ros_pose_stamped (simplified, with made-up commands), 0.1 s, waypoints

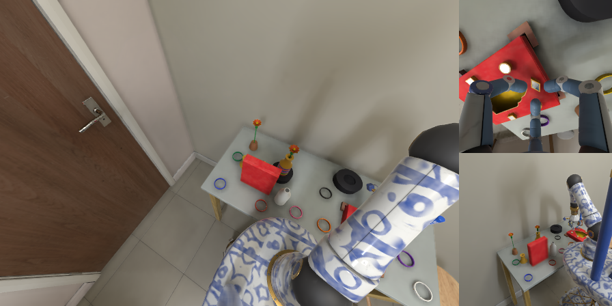R 420 -240 55, -7 -1 -100, 48 -87 -3, 31, tips 0 -23 132, 20 12 133, -20 12 133. Base. Camera 2 185 767, 49 27 -83, 48 -88 0
pose: {position: {x: 0.4196, y: -0.2402, z: 0.0545}, orientation: {x: -0.968, y: -0.250, z: 0.035, w: 0.005}}
gripper: {position: 0.0306}
thumb: {thumb_x: 0.0000, thumb_y: -0.0233, thumb_z: 0.1323}
index: {index_x: 0.0202, index_y: 0.0117, index_z: 0.1327}
middle: {middle_x: -0.0202, middle_y: 0.0115, middle_z: 0.1327}
base: {forward: 0.0000, left: 0.0000, turn_left: 0.000}

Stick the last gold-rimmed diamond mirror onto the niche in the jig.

pose: {position: {x: 0.4205, y: -0.2397, z: 0.0633}, orientation: {x: -0.968, y: -0.250, z: 0.035, w: 0.005}}
gripper: {position: 0.0298}
thumb: {thumb_x: 0.0000, thumb_y: -0.0235, thumb_z: 0.1323}
index: {index_x: 0.0201, index_y: 0.0115, index_z: 0.1318}
middle: {middle_x: -0.0203, middle_y: 0.0116, middle_z: 0.1326}
base: {forward: 0.0002, left: 0.0003, turn_left: 0.000}
